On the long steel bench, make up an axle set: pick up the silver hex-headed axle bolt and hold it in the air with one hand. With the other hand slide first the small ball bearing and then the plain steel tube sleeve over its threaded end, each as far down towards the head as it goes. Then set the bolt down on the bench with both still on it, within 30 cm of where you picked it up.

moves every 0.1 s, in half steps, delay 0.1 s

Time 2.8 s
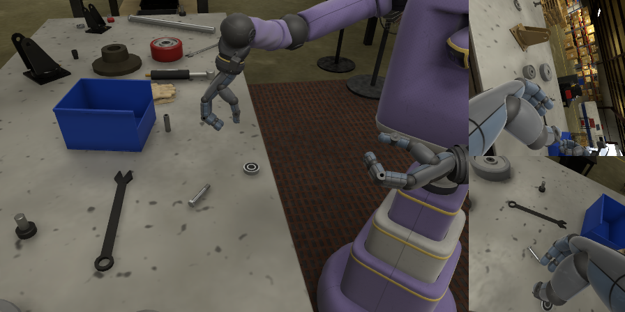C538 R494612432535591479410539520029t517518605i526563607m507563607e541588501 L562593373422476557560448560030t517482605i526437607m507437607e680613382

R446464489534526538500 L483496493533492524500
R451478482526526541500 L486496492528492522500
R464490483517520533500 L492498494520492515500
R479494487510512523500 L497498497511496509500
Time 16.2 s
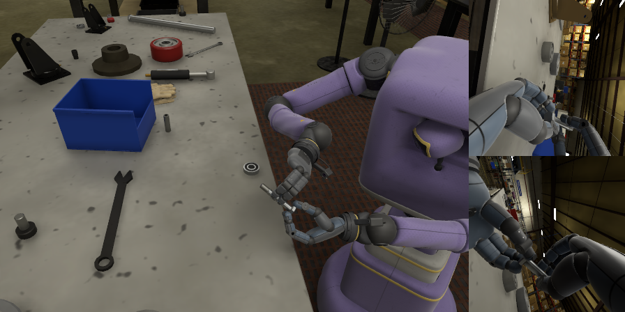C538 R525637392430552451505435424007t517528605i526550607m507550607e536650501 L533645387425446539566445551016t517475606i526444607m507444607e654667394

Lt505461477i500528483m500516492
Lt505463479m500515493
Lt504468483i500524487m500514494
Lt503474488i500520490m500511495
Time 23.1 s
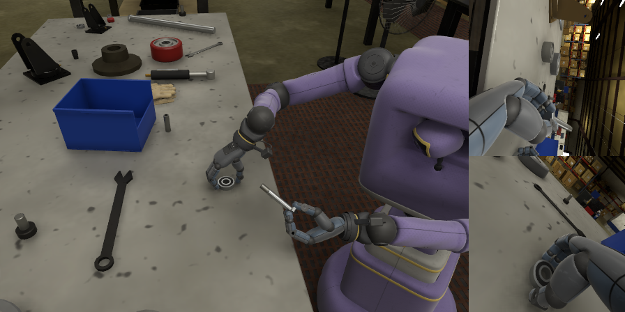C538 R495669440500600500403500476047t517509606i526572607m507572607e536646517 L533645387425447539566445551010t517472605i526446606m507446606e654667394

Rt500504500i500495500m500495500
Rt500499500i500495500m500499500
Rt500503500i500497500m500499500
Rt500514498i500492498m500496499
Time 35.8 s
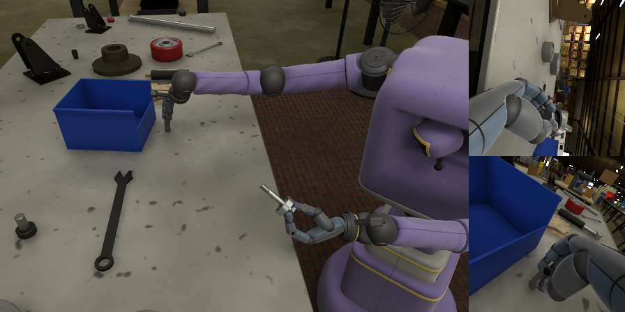C538 R445659509474597495481500598009t514526605i526551606m507551606e531632515 L533645387425447539566445551010t517472605i526446606m507446606e654667394

R506484502
R505468498
R512444486498494499500
R521428470496486498500t506522492i500485493
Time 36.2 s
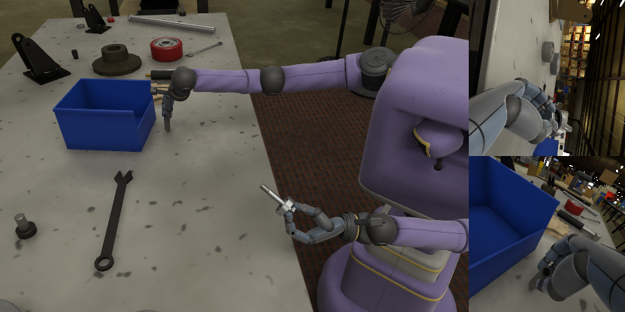C538 R445655509474597495481500598009t514526605i526551606m507551606e531631515 L533645387425447539566445551010t517472605i526446606m507446606e654667394

R535434447493476497500t507524490i500483491m500491496
R546454424487466495500t507527488i500481490m500490495
R551468413485462494500t507528487i500481489m500489495
R551470413487460495500t507528488e500498500
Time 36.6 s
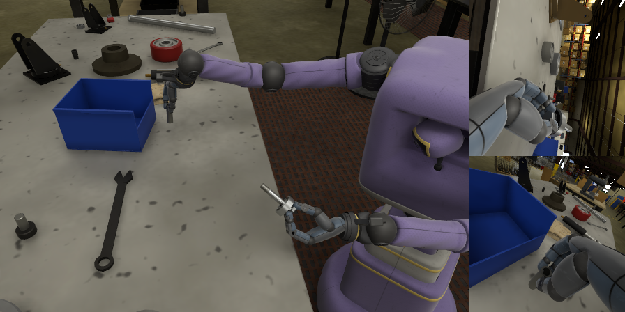C538 R451643498478597486465506593008t515527605i526551606m507551606e531629517 L533645387425447539566445551010t517472605i526446606m507446606e654667394

R552472411487460495500
R552472411484460496500
R552472409485460494500
R552472411485460494500
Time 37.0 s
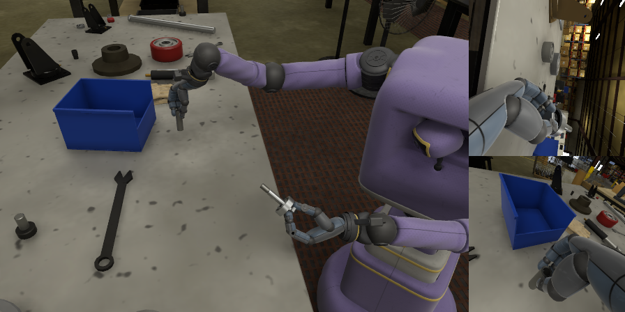C538 R461636478488595471440516578008t514527605i526551606m507551606e531630517 L533645387425447539566445551010t517472605i526446606m507446606e654667394

R550472408485460494500
R550472410487460495500e495490465
R550470408486458497500e494476474
R552470411484460496500t509528488e494476472
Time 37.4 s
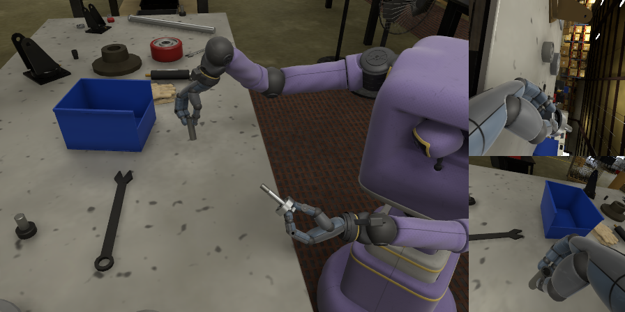C538 R472631458503592461420526555008t514527605i526551606m507551606e530630510 L533646387425447539566445551010t517472605i526446606m507446606e654668394

R552472409485460494500e494480456
R550474408485460494500
R549474408487460495500
R550472410487460495500
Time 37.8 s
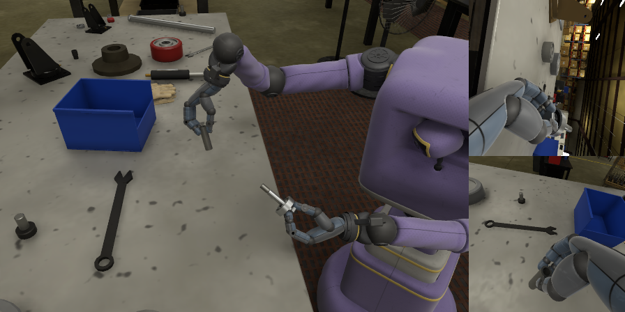C538 R482624438519587455409533526008t515527605i526551606m507551606e529626503 L533646387425447539566445551010t517472605i526446606m507446606e654668394

R550472408485460494500
R550472408484460496500
R551476413486462497500
R552482420489466495500
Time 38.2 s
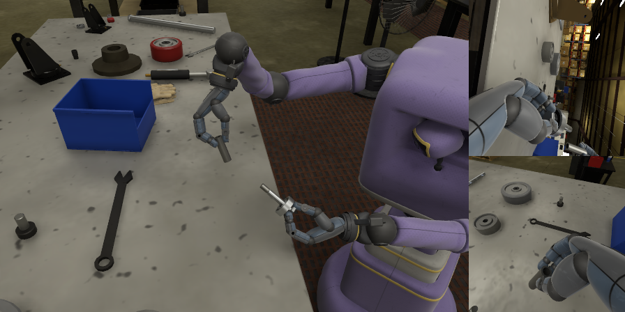C538 R493618418536581455408538494008t515527605i526551606m507551606e530624489 L533645387425447539566445551010t517472605i526446606m507446606e654668394

R551500439493478497500
R547514459494490498500
R537516478
R524510488
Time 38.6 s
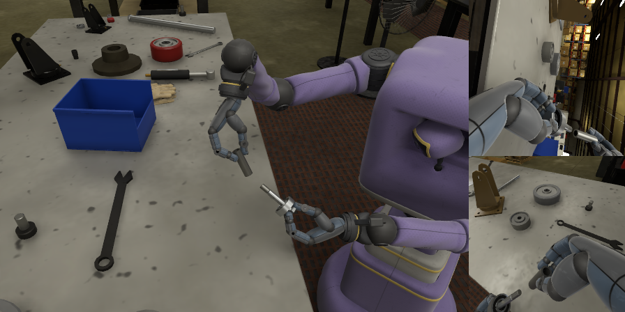C538 R503618404546578457411539476008t515527605i526551606m507551606e532625480 L533645387425447539566445551010t517472605i526446606m507446606e654668394

R512506496
hold
hold
hold
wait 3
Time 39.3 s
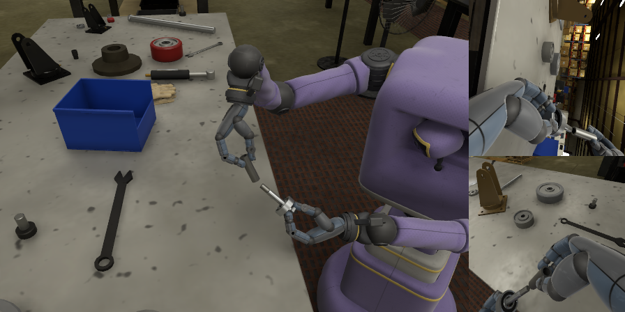C538 R506619402546577457411539476008t515527605i526551606m507551606e532627479 L533645387425447539566445551010t517472605i526446606m507446606e654668394

R501500503
hold
R504500502t509528487
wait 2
R507500499502498501500
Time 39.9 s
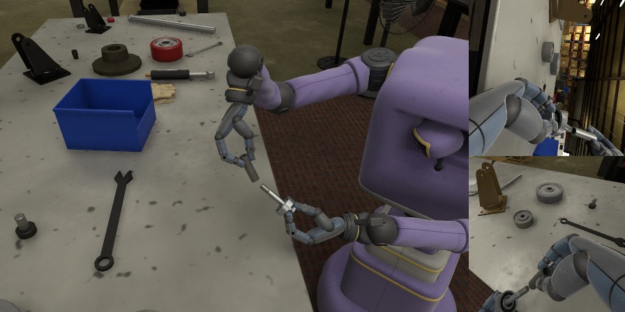C538 R505619402546577457411539476008t515527605i526551606m507551606e532627479 L533645387425447539566445551010t517472605i526446606m507446606e654668394

R510502496
R513502495
R515502495502500501500
R515502495504498502500
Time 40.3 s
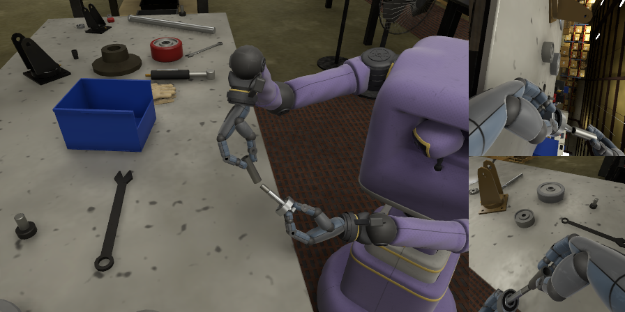C538 R507619401546578458411539475008t515527605i526551606m507551606e533627479 L533645387425447539566445551010t517472605i526446606m507446606e654668394

R513500495
R512504496
R510508497
R507510499
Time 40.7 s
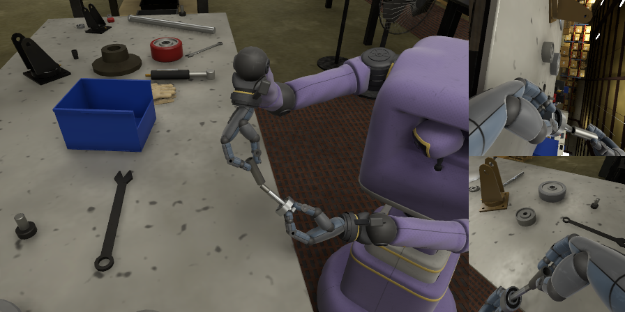C538 R509620400546579460412539475008t515527605i526551606m507551606e533627477 L533645387425447539566445551010t517472605i526446606m507446606e654668394

R504508502
R501510503
R498512504499500497500
R498512506494500489500
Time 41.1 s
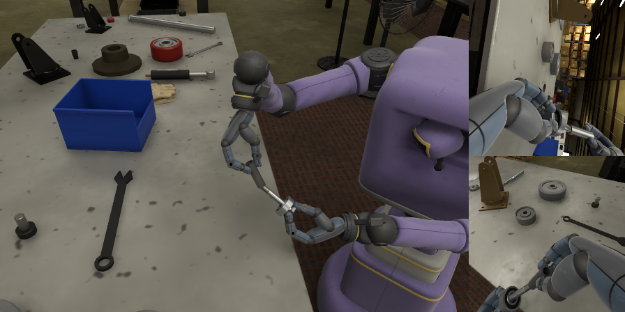C538 R509622400547579459412539475008t515527605i526551606m507551606e533628478 L533645387425447539566445551010t517472605i526446606m507446606e654668394

R495510507489500480500
R493510506486500475500
R496512505486500475500t510528488i500480489
R498512506486500475500
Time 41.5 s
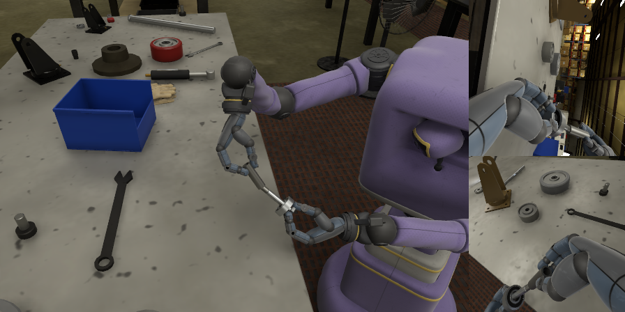C538 R507624401558567454418550471008t515527605i526551606m507551606e533631480 L533646387425447539566445551010t517472605i526446606m507446606e654668394

R498514506486500475500e500508506
R499514502486500475500
R501514503486500475500
R502512501488500478500
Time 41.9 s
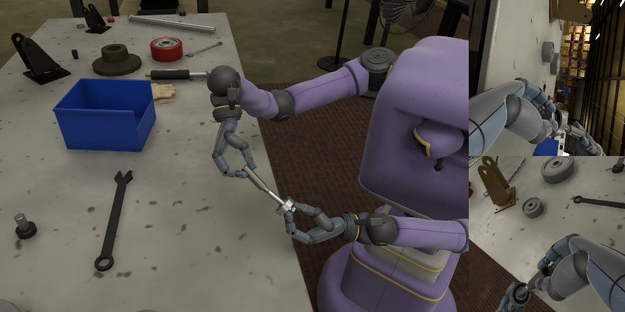C538 R506626401569550448429561465009t516526605i526551606m507551606e533634481 L533645387425447539566445551010t517472605i526446606m507446606e654668394

R504512502490500481500
R504508502494500489500
hold
hold
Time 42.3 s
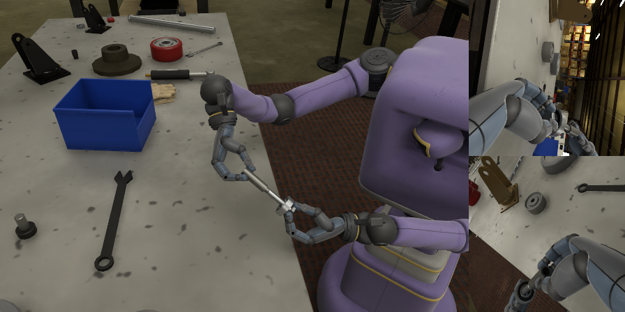C538 R506628401574539445437567461009t516526605i526551606m507551606e534638482 L533645387425447539566445551010t517472605i526446606m507446606e654668394

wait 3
R504498500
hold
R506500500
hold
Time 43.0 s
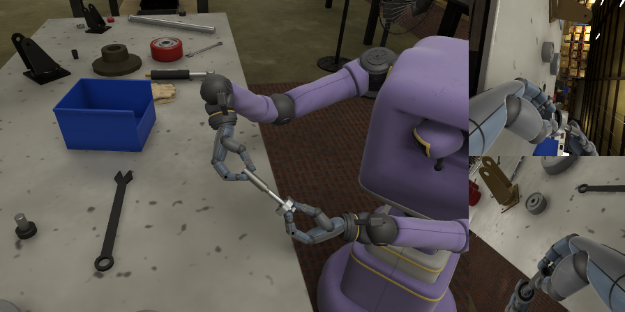C538 R506628401574539445436567461009t516526605i526551606m507551606e534638482 L533645387425447539566445551010t517472605i526446606m507446606e654668394

hold
R507502499
R515506495
R526516489
R537522485
